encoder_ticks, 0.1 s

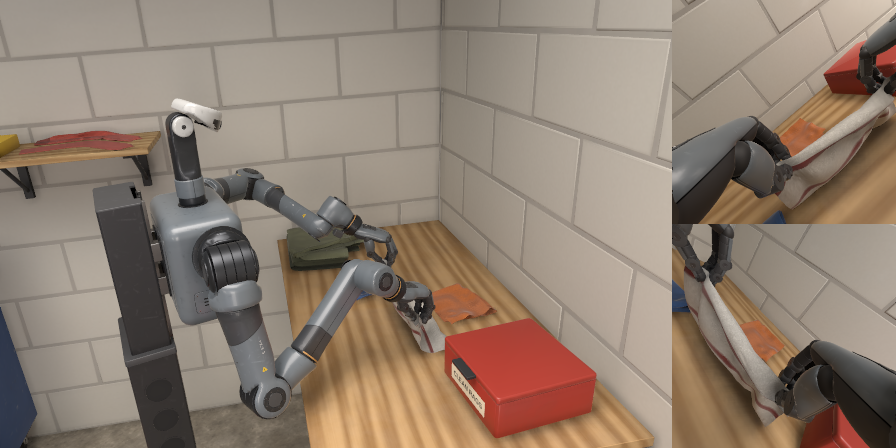R joints -1 12 -10 130 9 -78 10, 524 -206 111, 19 8 -98, 97 13 20, 0, tips 17 42 121, 25 59 125, 6 59 125, -13 53 122. L joints 63 61 -76 122 31 -50 70, 569 25 151, 15 -14 -98, -88 43 -20, 0, tips 18 -45 120, 25 -59 125, 6 -58 124, -13 -53 121. Torso joints 638. Base. Camera -120 -1192 844, 38 85 -37, 90 -43 -6
2033,2186,1936,3531,2147,1163,2165,0,17,42,121,25,59,125,6,59,125,-13,53,122,2760,2745,1181,3438,2397,1485,2846,0,18,-45,120,25,-59,125,6,-58,124,-13,-53,121,638,0,0,2048

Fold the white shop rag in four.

1965,2198,1901,3564,2123,1185,2181,0,22,74,104,23,36,114,6,46,119,-13,53,121,2716,2762,1169,3482,2343,1473,2874,0,22,-73,103,23,-36,114,6,-46,118,-13,-53,121,638,0,0,2048
